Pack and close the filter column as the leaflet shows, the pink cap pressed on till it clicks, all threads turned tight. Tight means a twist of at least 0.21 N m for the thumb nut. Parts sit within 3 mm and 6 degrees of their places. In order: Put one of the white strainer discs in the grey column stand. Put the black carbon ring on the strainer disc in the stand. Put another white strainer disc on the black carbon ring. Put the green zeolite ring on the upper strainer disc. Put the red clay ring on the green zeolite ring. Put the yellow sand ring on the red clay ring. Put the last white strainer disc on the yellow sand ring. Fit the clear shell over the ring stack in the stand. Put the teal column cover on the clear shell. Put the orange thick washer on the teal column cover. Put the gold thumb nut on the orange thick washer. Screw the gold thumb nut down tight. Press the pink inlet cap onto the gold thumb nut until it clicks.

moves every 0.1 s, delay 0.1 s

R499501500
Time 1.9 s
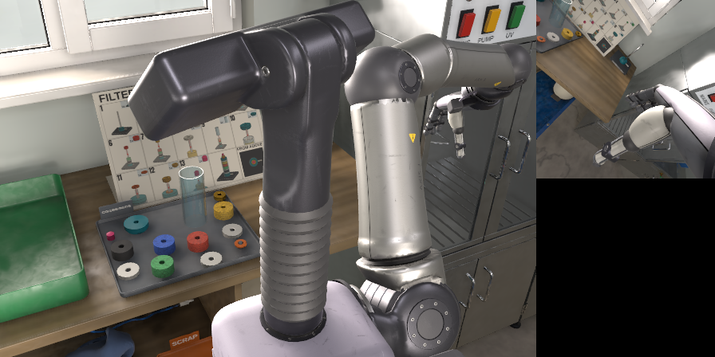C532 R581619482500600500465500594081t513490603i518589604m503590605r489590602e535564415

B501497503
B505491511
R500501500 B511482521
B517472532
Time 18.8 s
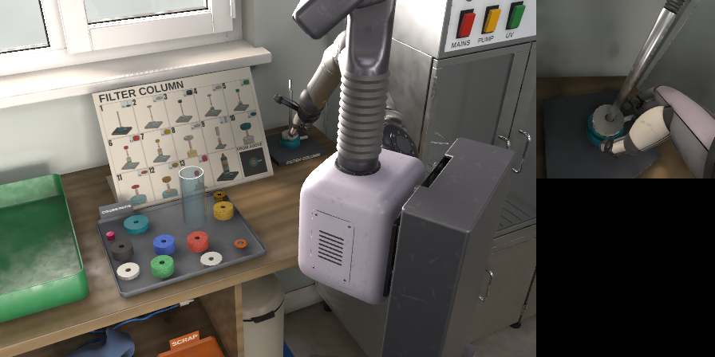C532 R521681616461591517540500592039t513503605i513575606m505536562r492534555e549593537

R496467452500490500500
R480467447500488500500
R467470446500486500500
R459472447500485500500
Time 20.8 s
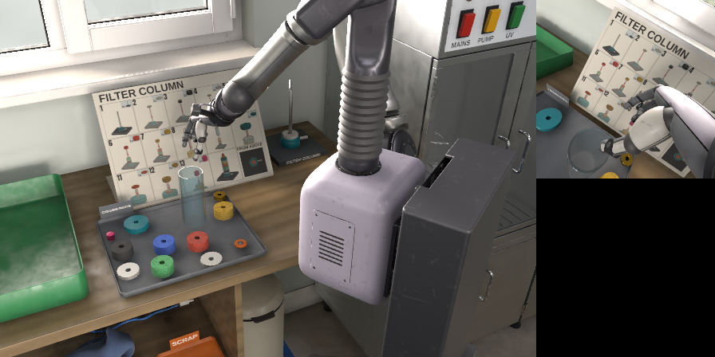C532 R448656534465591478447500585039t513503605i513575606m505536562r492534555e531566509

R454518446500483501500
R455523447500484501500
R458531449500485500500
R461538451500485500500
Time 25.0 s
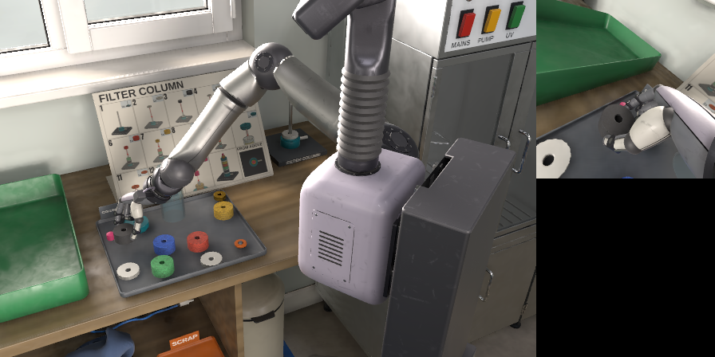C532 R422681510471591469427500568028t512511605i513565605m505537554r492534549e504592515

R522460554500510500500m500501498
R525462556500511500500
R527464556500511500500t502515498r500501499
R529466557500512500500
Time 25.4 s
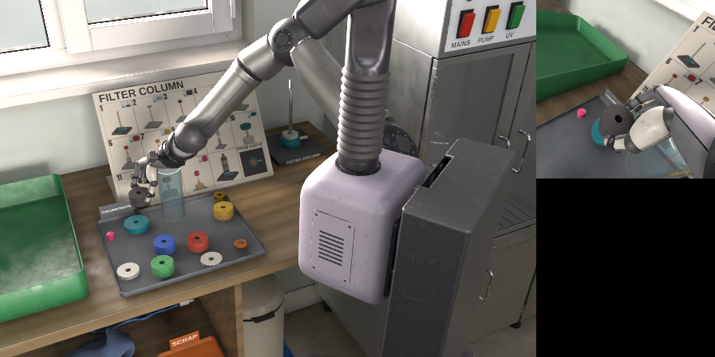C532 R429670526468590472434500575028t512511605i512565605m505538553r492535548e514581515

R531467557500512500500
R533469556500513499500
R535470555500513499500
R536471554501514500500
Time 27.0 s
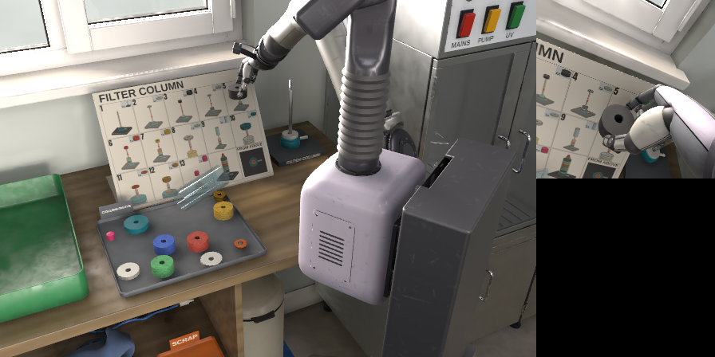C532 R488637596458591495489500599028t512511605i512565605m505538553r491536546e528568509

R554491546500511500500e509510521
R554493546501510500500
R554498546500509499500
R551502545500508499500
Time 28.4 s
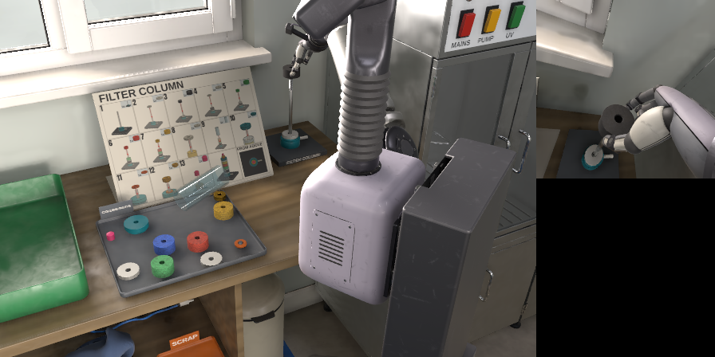C532 R517637621458591502504500600028t512511605i512565605m505538553r491536546e537578526

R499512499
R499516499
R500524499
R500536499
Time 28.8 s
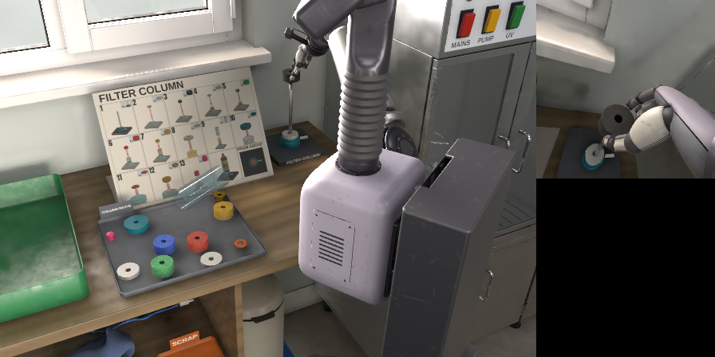C532 R516642621458591502504500600028t512511605i512565605m505538553r491536546e538579527

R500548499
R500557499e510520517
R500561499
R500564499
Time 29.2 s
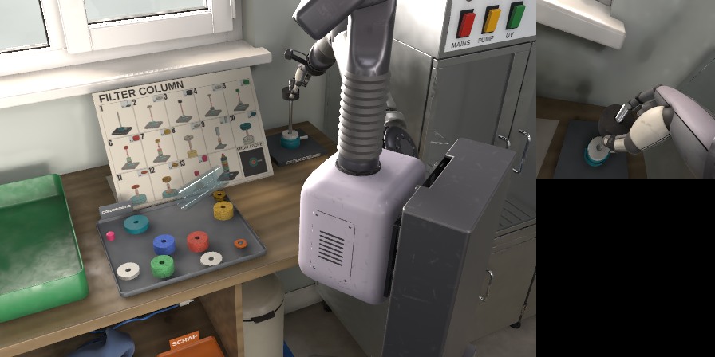C532 R516658622458591502504500600028t512511605i512565605m505538553r491536546e541585532

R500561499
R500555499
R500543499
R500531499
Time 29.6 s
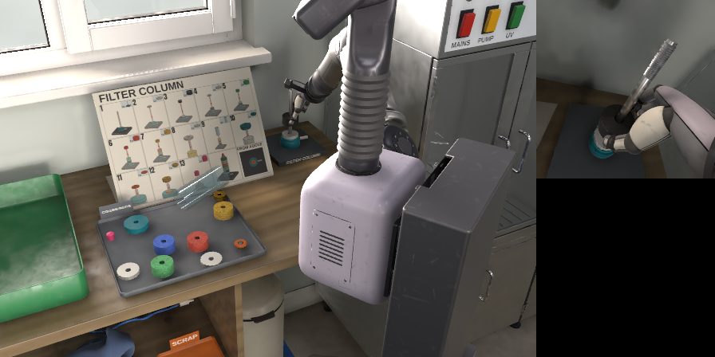C532 R516677622458591502504500600028t512511605i512565605m505538553r491536546e547595538

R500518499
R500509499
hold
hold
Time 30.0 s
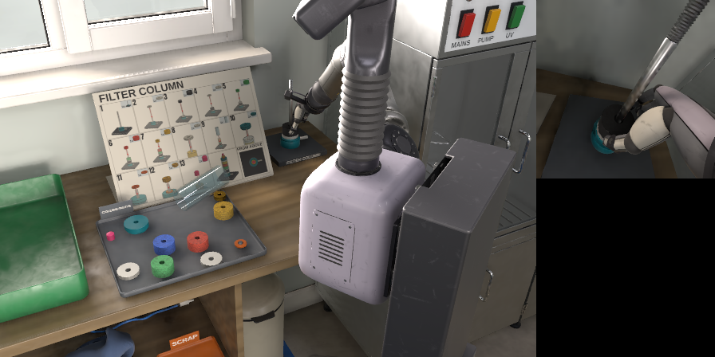C532 R516682622458591502504500600028t512511605i512565605m505538553r491536546e549598539

hold
Rt501511499i501489499
Rt500504500i500496500
Rt500499500i500501500
Rt500498500i500502500
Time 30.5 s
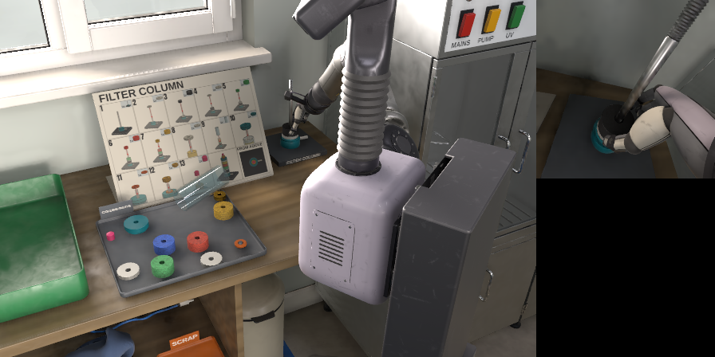C532 R516682622458591502504500600029t512510605i512566606m505538553r491536546e549598539

Rt500497500i500503500
Rt500496500i500504500
Rt500494500i500508500m500499504r500499504
Rt500496500m500500505r500497505
Rm500500505r500498506
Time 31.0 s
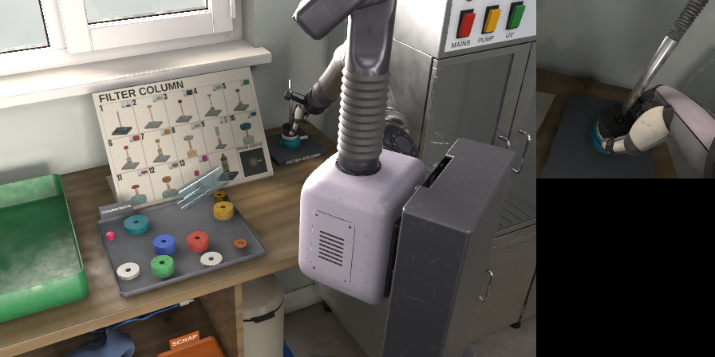C532 R516682621457591502504500600038t512504605i512573606m505537555r492536548e549598539

Rm500500505r500499505
R501499499t501500500m500500504r500500504
R508492498m500499504
R515483495500501500500
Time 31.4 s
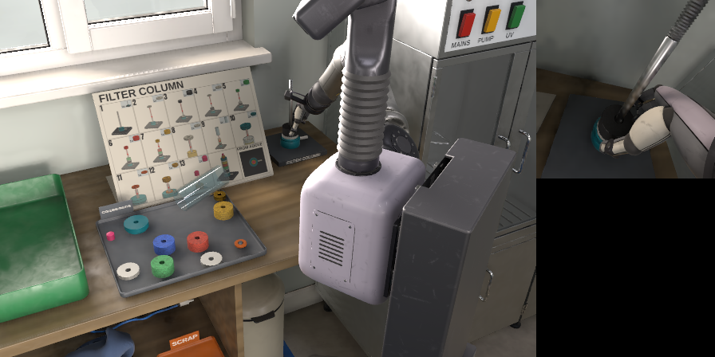C532 R517681621458591502504500600040t512503605i512575606m505537561r492534555e550598539

R519472484500506500500
R518464470500512500500
R511464455500518500500
R503468444500522499500
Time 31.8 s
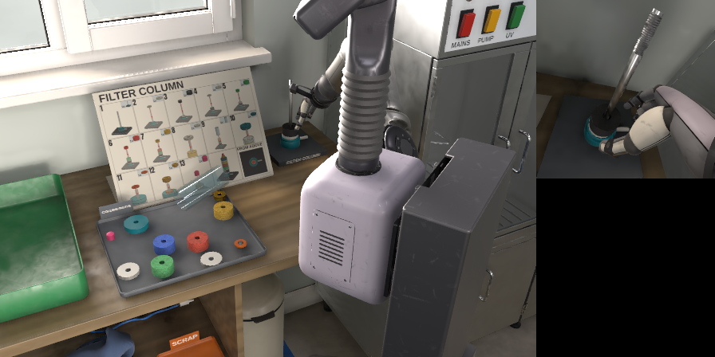C532 R522672616458590505512500599040t513503605i512575606m505536562r492534555e555585533

R496476439500523499500e512457466
R490482439500524499500e490460465
R486488441500524500500e468464464
R483491443500524500500e454468463
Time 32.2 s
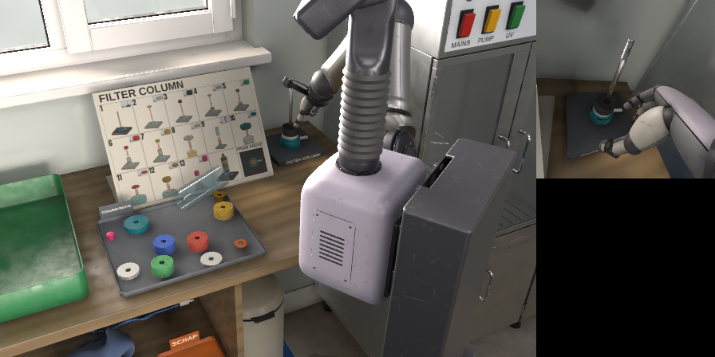C532 R520664598460590516537500593040t513503605i512575606m505536562r492534555e556572522

R483495444500524500500e453474464
R482496445499524499500e457480466
R482499445499524499500e462486468
R481500445499524499500
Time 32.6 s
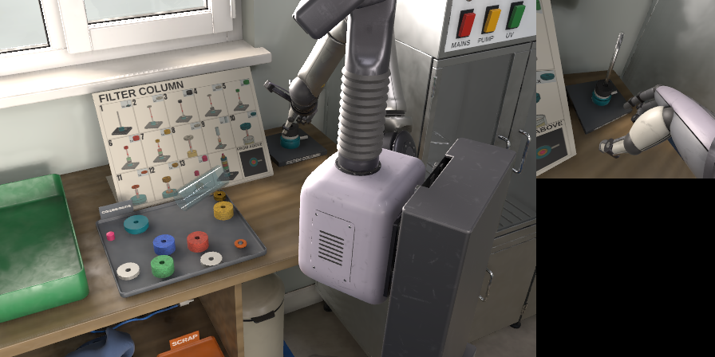C532 R513661579467590527563500578040t513503605i512575606m505536562r492534555e542565511

R480502444499524499500
R479503443500524500500
R477505441500524500500
R475507438499524500500e473503486
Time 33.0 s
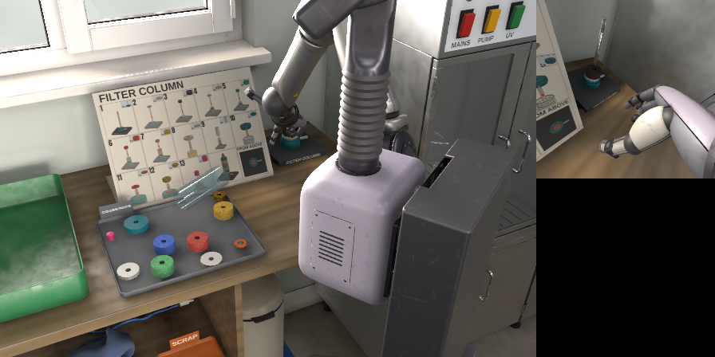C532 R508661564474590534579500561040t513503605i512575606m505536562r492534555e531563503

R473509436499523500500e472506489
R472510434499521500500e471508488
R472512433499515499500e469509483
R471513432499509499500
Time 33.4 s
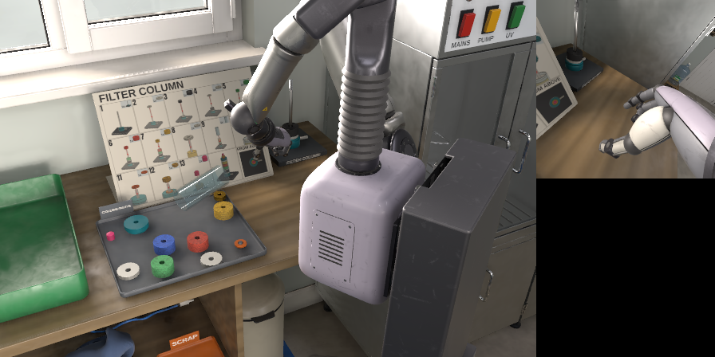C532 R499664544483590540592500539040t513503605i512575606m505536562r492534555e522565499

R471515433499504500500
R471517434
R472519435
R471521435
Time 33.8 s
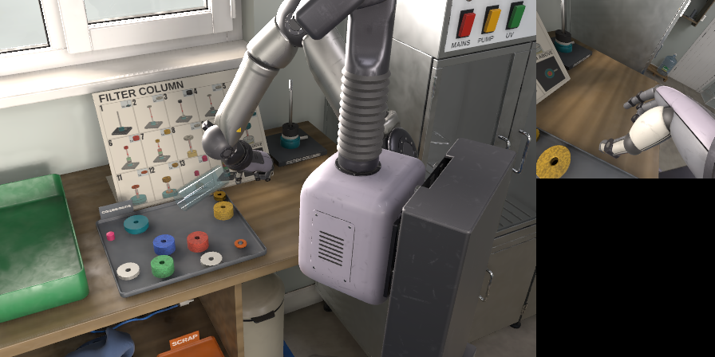C532 R489668523486590540594500534040t513503605i512575606m505536562r492534555e512569492

R471523436e468524485
R472525437e467530495
R472527439e466537501
R473529443e466542504
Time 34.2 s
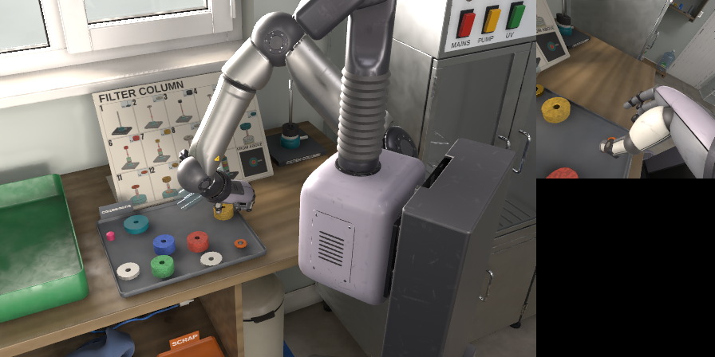C532 R479675503486590540594499534040t513503605i512575606m505536562r492534555e501578488

R477528453e471542505
R483525466e477537505
R490517480e487524505
Re494512502
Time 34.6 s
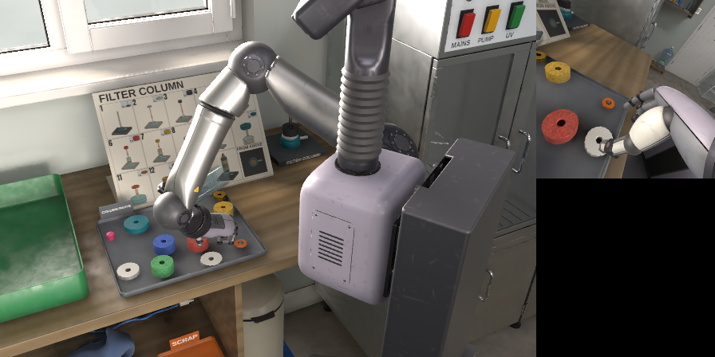C532 R471683489486591540594499534040t513503605i512575606m505536562r492534555e492590490

hold
hold
R500501500
hold
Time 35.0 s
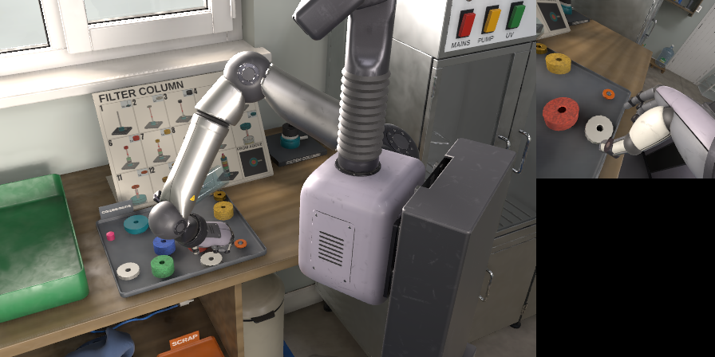C532 R471685488485591540594500534040t513503605i512575606m505536562r492534555e492591490

hold
hold
R500501501
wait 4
R498508504
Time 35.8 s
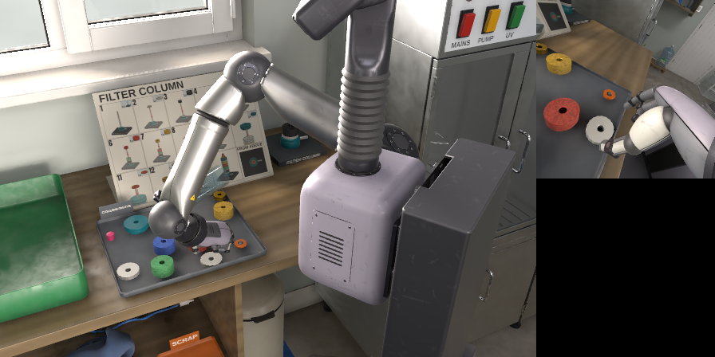C532 R471685488485591540594500534040t513503605i512575606m505536562r492534555e492591490

R496516509
R495525512e492520508
R495529511e491526512
R497527508e492525511
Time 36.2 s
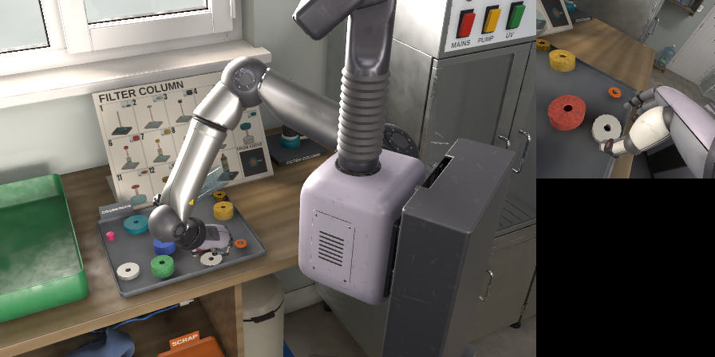C532 R469691491486591540594500534040t513503605i512575606m505536562r492534555e490596492

R498521505
R499513502
hold
hold
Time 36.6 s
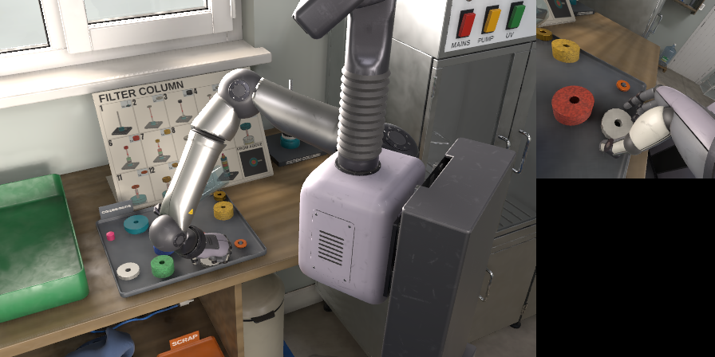C532 R469696492486591540594500534040t513503605i512575606m505536562r492534555e488601494

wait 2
Rt500507500i501494500m500500499r500500499
Rt500512500i501488500m500500497r500500497
Rt500515499i501486499
R500497501t500515499i501487499m500500497
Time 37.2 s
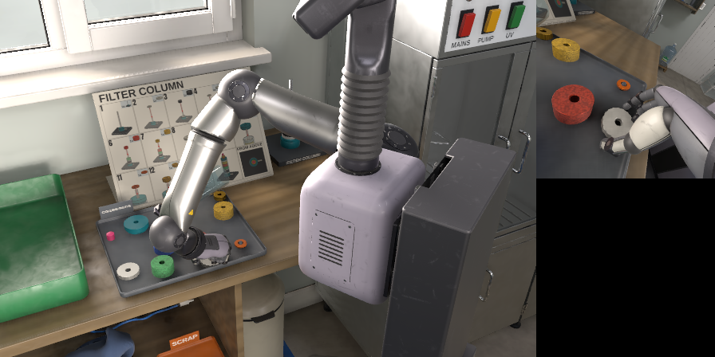C532 R469696492485591540594500534030t514510605i513568606m505536561r492534553e488601494

R500489504t500515498i501487498m500500497r500500498
R499477511500499500500t500515498i501486498r500500498
R499465522500497500500m500500497r500500498
R499457534500495500500r500500498
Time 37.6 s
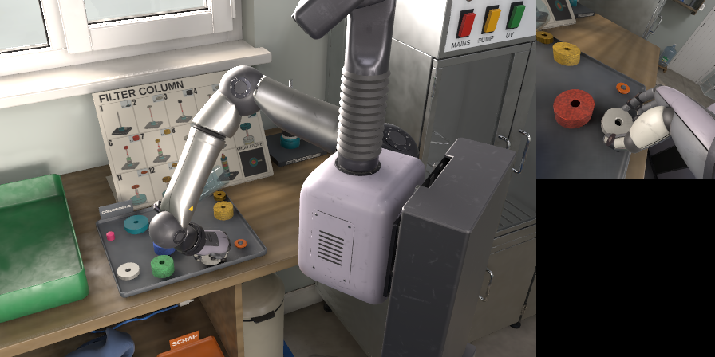C532 R469692494485591539594500535026t513512605i513566605m505536557r492534551e491596496

R500452543500494500500m500500497r500501498
R501452549500493500500
R502453553501492500500
R504455555501492499500t502514498m500501499r500501498
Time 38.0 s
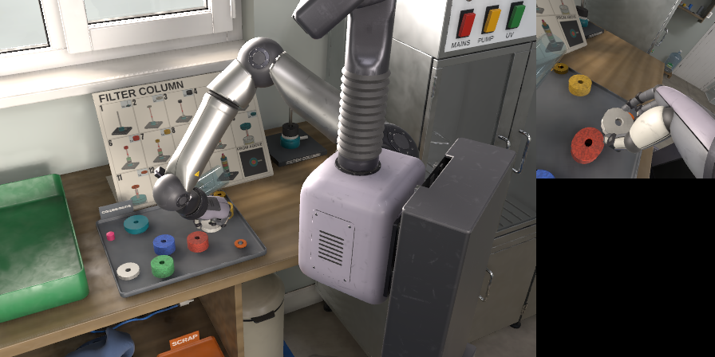C532 R469676508482591538591501541026t513513605i513566605m505536554r492535549e502584505

R506457557501491499500
R508460558500491500500
R510462559500490500500
R511464560500490500500
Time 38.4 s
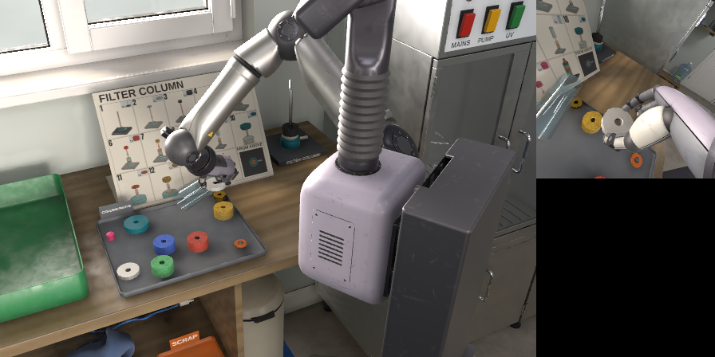C532 R471662527479591536586500550027t514512605i513566605m505537553r491536547e517576513

R513466561501490500500
R515468562501490500500
R517469562501490500500
R520472563501489500500
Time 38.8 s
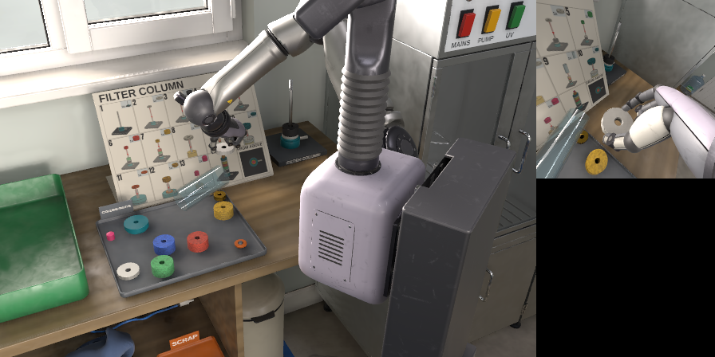C532 R477650549474591533579500561027t514512605i513566605m505537553r491536547e533573519

R521474563501489500500
R524477563501489500500
R525479563501490500500
R527482564501490500500
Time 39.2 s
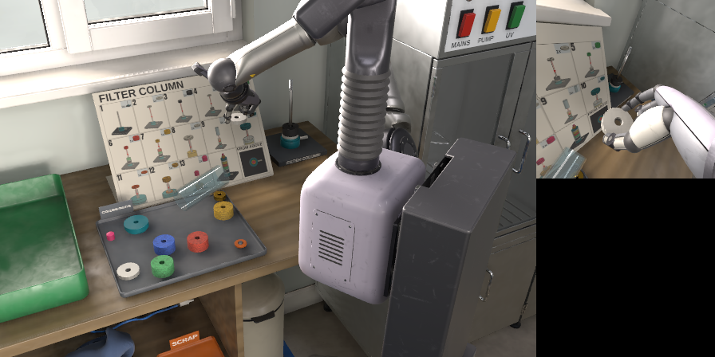C532 R483642567471591530572500569027t514512605i513566605m505537553r491536547e549575524

R529485564501490500500
R531489563500491500500
R534491563500491500500
R535495562501492500500
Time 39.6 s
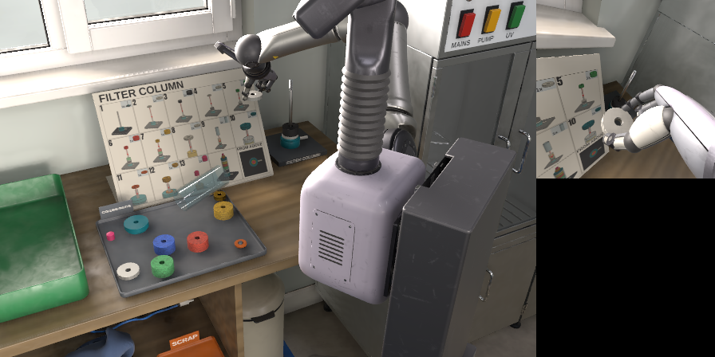C532 R495637590467591526563501578027t514512605i513566605m505537553r491536547e561580528

R537498561501492500500
R538501560501493500500
R539505558501493500500
R535507552501495500500
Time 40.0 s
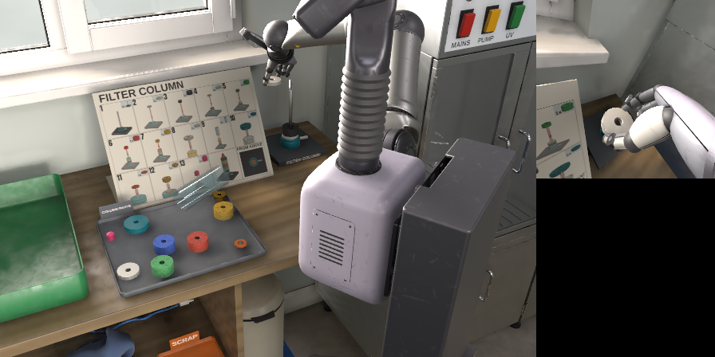C532 R506636607465591524557501582027t514512605i513566605m505537553r491536547e569587532

R528509543
R519508530
R510505516
hold
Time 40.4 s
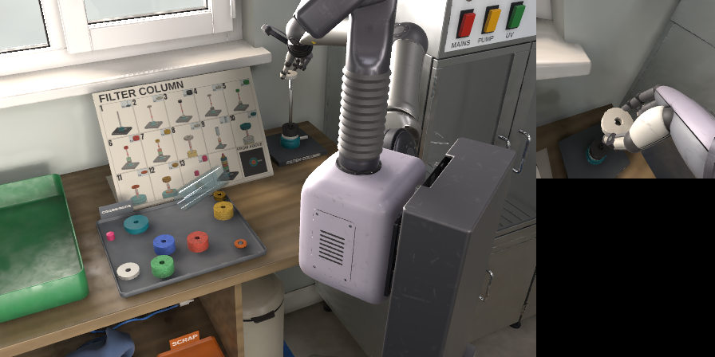C532 R515639620464591522554500584027t514512605i513566605m505537553r491536547e570592535

hold
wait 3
R499500498
hold
R499500498
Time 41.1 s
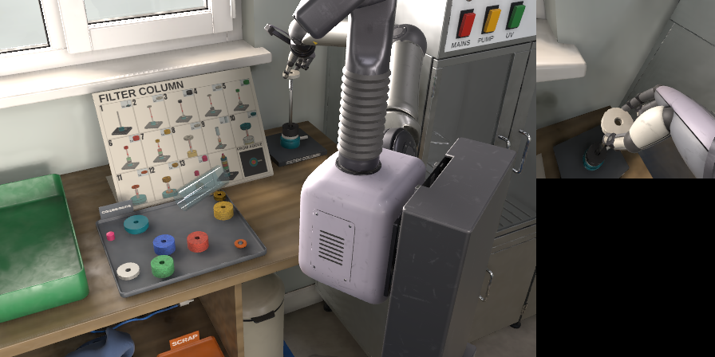C532 R516639621464590523554500584027t514512605i513566605m505537553r491536547e570593535

R499500498
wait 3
R500505500
R500510500
R500514500
